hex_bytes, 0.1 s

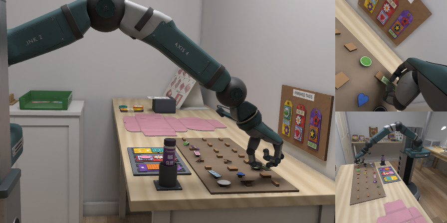R 269 312 956, 0 100 -2, 98 0 22, 4, tips 17 33 107, 18 59 108, 7 44 66. Base. Camera 343, 1 17 99, 100 -4 0

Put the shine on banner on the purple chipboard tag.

7E97FF7FD8008137FAFFF8008008008008008008008008008698007FF
